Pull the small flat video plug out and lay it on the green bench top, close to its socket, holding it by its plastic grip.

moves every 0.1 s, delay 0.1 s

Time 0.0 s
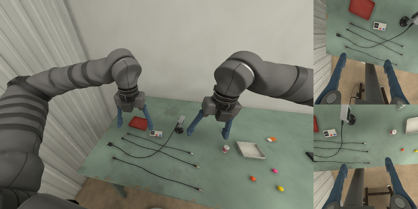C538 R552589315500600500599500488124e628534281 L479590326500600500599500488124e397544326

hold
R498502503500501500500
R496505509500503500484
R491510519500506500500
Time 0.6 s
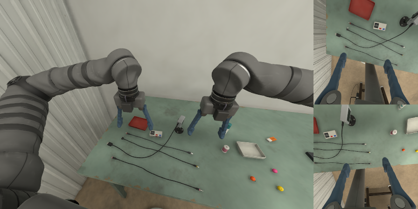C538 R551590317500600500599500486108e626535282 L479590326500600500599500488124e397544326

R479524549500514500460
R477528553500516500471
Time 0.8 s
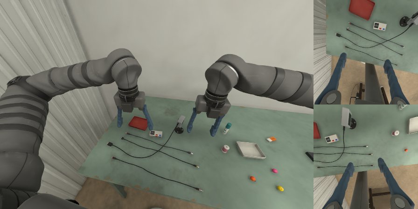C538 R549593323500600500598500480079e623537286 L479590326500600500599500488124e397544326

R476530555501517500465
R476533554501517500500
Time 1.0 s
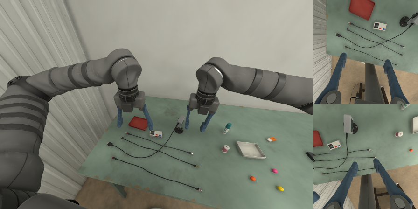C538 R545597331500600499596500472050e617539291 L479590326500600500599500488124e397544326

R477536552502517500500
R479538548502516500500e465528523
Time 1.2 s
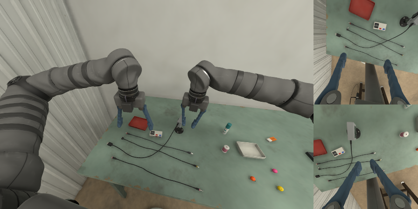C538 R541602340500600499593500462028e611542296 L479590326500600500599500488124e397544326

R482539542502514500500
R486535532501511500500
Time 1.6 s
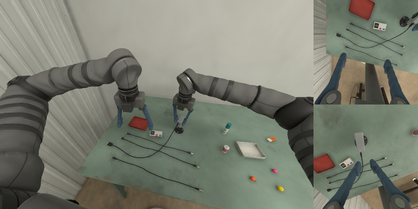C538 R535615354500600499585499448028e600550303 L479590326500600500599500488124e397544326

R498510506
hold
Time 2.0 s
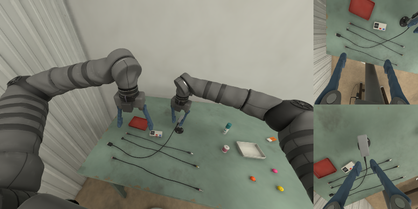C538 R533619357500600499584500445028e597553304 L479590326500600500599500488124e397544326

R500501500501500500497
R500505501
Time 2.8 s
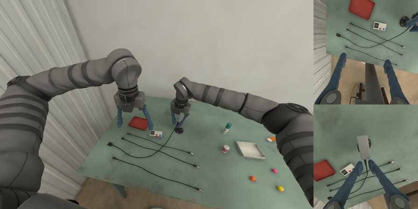C538 R534625358500600500584500445018e597556304 L479590326500600500599500488124e397544326

R500506500
hold
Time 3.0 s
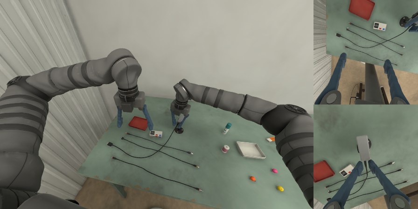C538 R534627358500600500584500445018e597557304 L479590326500600500599500488124e397544326

R500501500500500500482
hold
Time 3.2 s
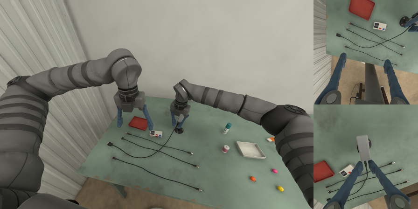C538 R534627358500600500584500445018e597557304 L479590326500600500599500488124e397544326

hold
hold
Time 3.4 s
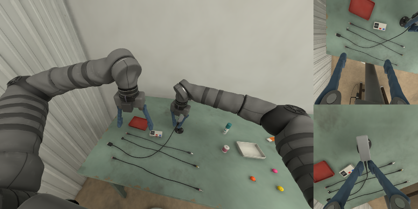C538 R534627358500600500584500445006e597557304 L479590326500600500599500488124e397544326

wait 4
R499499499
R498499497
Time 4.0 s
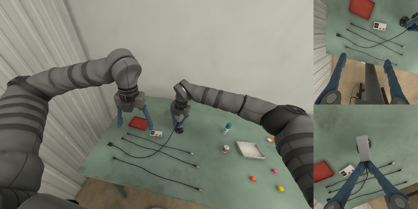C538 R534627358500600500584500445005e597557304 L479590326500600500599500488124e397544326

R496499494
R493499490
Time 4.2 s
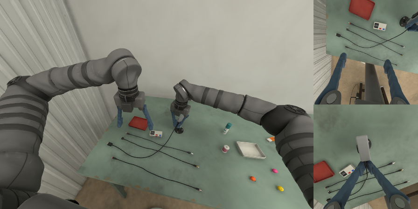C538 R534627358500600500584500445005e597557304 L479590326500600500599500488124e397544326

R491499486
R491500486
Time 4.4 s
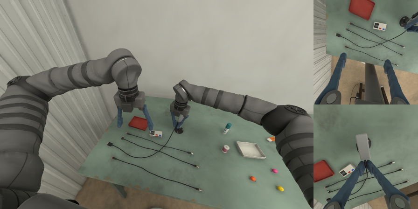C538 R533627356500600500584500445005e598557304 L479590326500600500599500488124e397544326

R495500491
hold
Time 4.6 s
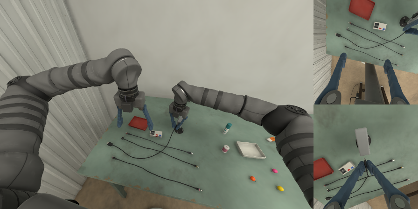C538 R531627355500600501584500445005e598557304 L479590326500600500599500488124e397544326

hold
hold
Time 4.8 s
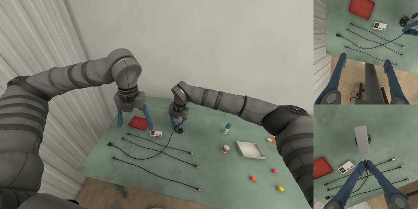C538 R531627354500600500584500445005e598558304 L479590326500600500599500488124e397544326

hold
R499506499
R498513498
R497526496e499520499
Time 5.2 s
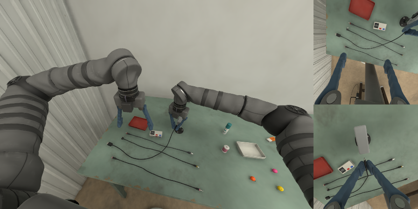C538 R531627354500600500584500445005e598558304 L479590326500600500599500488124e397544326

R496536495
R496546494
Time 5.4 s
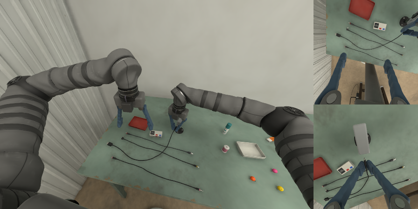C538 R530630353500600500584500445005e598560304 L479590326500600500599500488124e397544326

R497549495
R498544497
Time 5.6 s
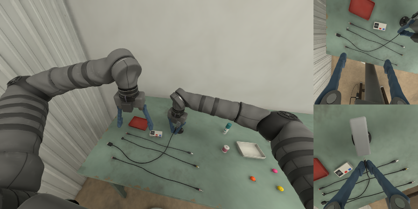C538 R530637352500600500584500445005e597565304 L479590326500600500599500488124e397544326

R499536498
R500526499
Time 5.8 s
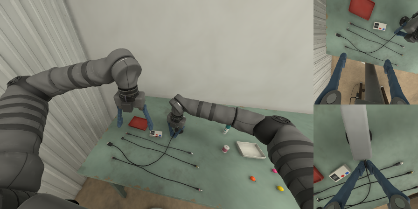C538 R529645352500600500584500445005e596569303 L479590326500600500599500488124e397544326

R500518500
hold
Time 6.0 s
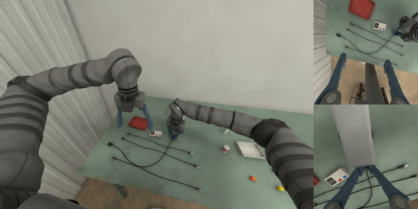C538 R529650351500600500584500446005e596572303 L479590326500600500599500488124e397544326

hold
hold
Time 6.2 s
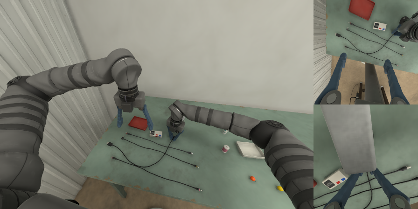C538 R529653351500600500584500445005e596573303 L479590326500600500599500488124e397544326

R500501500500500500516
hold
hold
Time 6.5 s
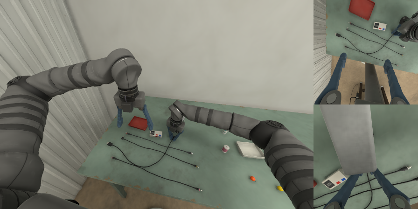C538 R529653351500600500584500445005e596573303 L479590326500600500599500488124e397544326

hold
hold
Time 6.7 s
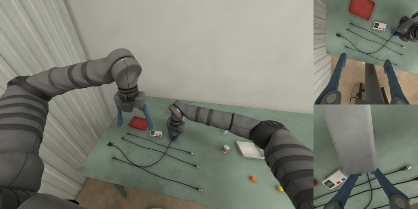C538 R529652352500600500584500446018e596573303 L479590326500600500599500488124e397544326

hold
R502502499
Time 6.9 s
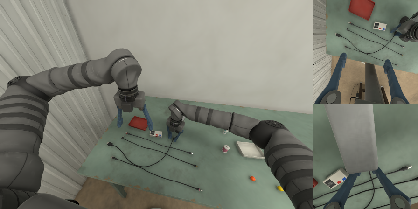C538 R529652352500600500584500445021e596573303 L479590326500600500599500488124e397544326

R501496499
R501488499500500500513
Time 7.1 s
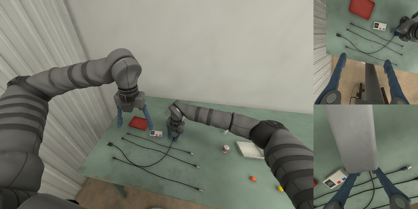C538 R529652352500600500584500445021e596573303 L479590326500600500599500488124e397544326

R500473498e504487501
R498459497500500500528
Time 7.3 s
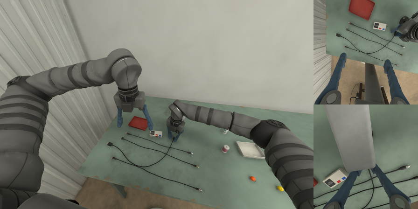C538 R529650351500600500584500445022e596572303 L479590326500600500599500488124e397544326

R496447493
R494441490499500500525
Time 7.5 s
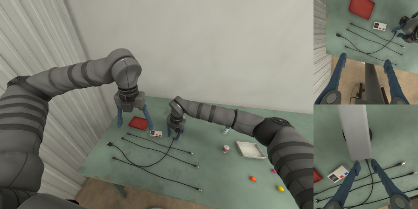C538 R529644351500600501584500445047e597570303 L479590326500600500599500488124e397544326

R491441487
R491447487
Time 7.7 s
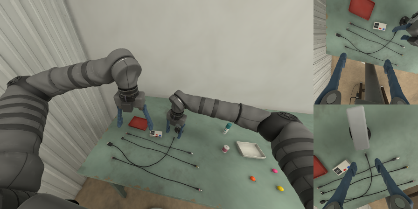C538 R528634349500600501584500445061e598564304 L479590326500600500599500488124e397544326

R492459488e500477501
R494470491e499485501
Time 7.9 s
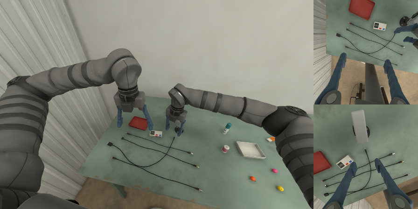C538 R526625347500600500584500445061e598558304 L479590326500600500599500488124e397544326

R497483495
hold
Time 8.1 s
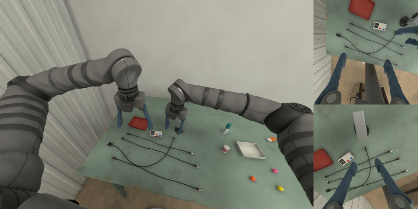C538 R525620346500600500584500445061e598555304 L479590326500600500599500488124e397544326

R500497499
hold
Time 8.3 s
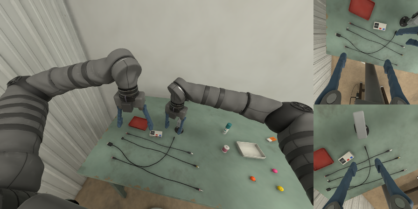C538 R525619345500600500584500445061e598554304 L479590326500600500599500488124e397544326

hold
hold
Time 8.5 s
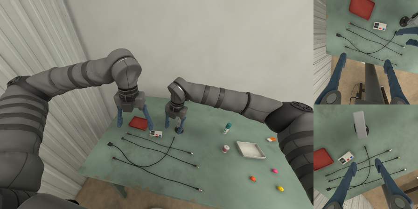C538 R525619345500600500584500445061e598554304 L479590326500600500599500488124e397544326

hold
hold
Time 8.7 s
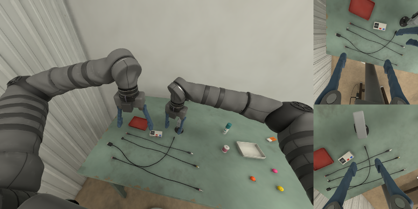C538 R525619345500600500584500445061e598554304 L479590326500600500599500488124e397544326

hold
hold
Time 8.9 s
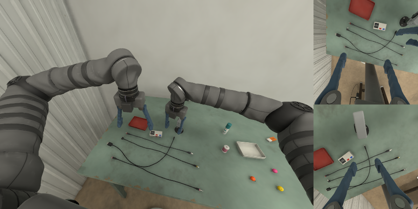C538 R525619345500600500584500445061e598554304 L479590326500600500599500488124e397544326

hold
hold
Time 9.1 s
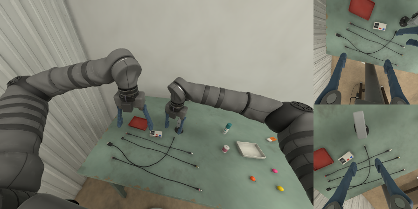C538 R525619345500600500584500445061e598554304 L479590326500600500599500488124e397544326

done
